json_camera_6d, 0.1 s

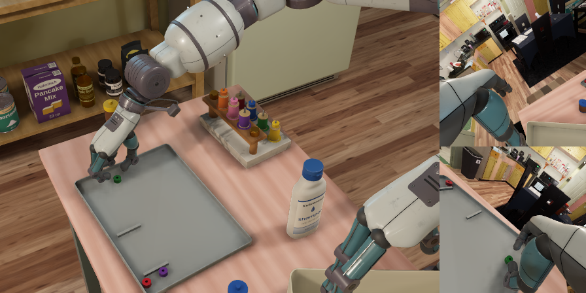R -251 65 1363, -7 76 65, -73 40 -55, 16, tips 24 33 133, 26 83 135, 9 54 93. L 194 140 670, -1 73 68, 88 -31 35, 119, tips 22 14 152, 30 -130 154, 6 -130 154. Base. Camera 1886, 2 -73 -68
{"right": {"position": [-0.251, 0.065, 1.363], "rotation": [0.679, 0.516, -0.523, -0.731, 0.405, -0.550], "gripper": 0.016, "thumb": [0.024, 0.033, 0.133], "index": [0.026, 0.083, 0.135], "middle": [0.009, 0.054, 0.093]}, "left": {"position": [0.194, 0.140, 0.670], "rotation": [-0.470, -0.606, 0.642, 0.882, -0.311, 0.353], "gripper": 0.119, "thumb": [0.022, 0.014, 0.152], "index": [0.030, -0.130, 0.154], "middle": [0.006, -0.130, 0.154]}, "base": [0.000, 0.000, 0.000]}

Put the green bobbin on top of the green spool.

{"right": {"position": [-0.251, 0.070, 1.368], "rotation": [0.679, 0.516, -0.522, -0.730, 0.405, -0.550], "gripper": 0.016, "thumb": [0.024, 0.033, 0.133], "index": [0.026, 0.083, 0.135], "middle": [0.009, 0.054, 0.092]}, "left": {"position": [0.195, 0.140, 0.670], "rotation": [-0.470, -0.606, 0.642, 0.882, -0.311, 0.353], "gripper": 0.119, "thumb": [0.022, 0.014, 0.152], "index": [0.030, -0.130, 0.154], "middle": [0.006, -0.130, 0.154]}, "base": [0.000, 0.000, 0.000]}
